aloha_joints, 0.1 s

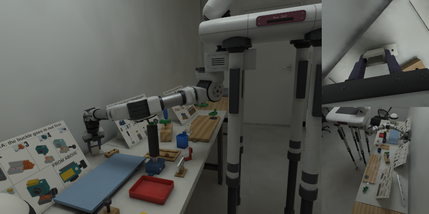R joints -52 85 99 70 88 67 15, 879 153 42, 20 -13 -97, -54 -84 0, 44. Torso joints 657. Base. Camera 49 978 517, 41 -88 -23, -91 -41 -7
[-0.912, 1.482, 1.720, 1.226, 1.536, 1.166, 0.270, 0.40, 0.657, 0.000, 0.000, 0.000]

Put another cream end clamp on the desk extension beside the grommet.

[-0.917, 1.494, 1.713, 1.236, 1.530, 1.176, 0.265, 0.31, 0.657, 0.000, 0.000, 0.000]
